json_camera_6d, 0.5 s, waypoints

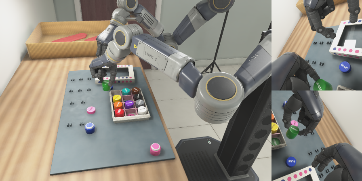R -109 -134 880, -2 82 57, -71 39 -59, 39, tips 15 20 124, 24 74 125, 6 74 125, -10 41 66, -21 39 60. L -112 -34 782, -3 82 57, 82 35 -45, 14, tips 15 -27 124, 15 -67 125, 7 -44 68, -10 -40 61, -21 -40 55. Base. Camera 513, 3 -82 -57
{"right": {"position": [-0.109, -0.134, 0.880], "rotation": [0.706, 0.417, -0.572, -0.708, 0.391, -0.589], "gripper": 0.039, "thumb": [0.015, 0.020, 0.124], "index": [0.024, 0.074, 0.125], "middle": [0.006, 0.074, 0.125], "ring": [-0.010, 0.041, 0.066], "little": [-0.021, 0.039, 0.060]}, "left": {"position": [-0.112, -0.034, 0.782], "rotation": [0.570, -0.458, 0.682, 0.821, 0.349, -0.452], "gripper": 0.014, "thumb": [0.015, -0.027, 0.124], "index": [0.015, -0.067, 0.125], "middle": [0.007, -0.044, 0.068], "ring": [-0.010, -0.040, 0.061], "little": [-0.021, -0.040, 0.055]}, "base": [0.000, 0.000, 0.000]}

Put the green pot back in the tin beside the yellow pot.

{"right": {"position": [-0.109, -0.134, 0.880], "rotation": [0.706, 0.417, -0.572, -0.708, 0.391, -0.589], "gripper": 0.039, "thumb": [0.015, 0.020, 0.124], "index": [0.024, 0.073, 0.125], "middle": [0.006, 0.073, 0.125], "ring": [-0.010, 0.041, 0.066], "little": [-0.021, 0.039, 0.060]}, "left": {"position": [-0.077, -0.029, 0.787], "rotation": [0.568, -0.461, 0.682, 0.823, 0.344, -0.452], "gripper": 0.000, "thumb": [0.016, -0.038, 0.121], "index": [0.017, -0.056, 0.122], "middle": [0.007, -0.044, 0.063], "ring": [-0.010, -0.041, 0.057], "little": [-0.021, -0.041, 0.052]}, "base": [0.000, 0.000, 0.000]}
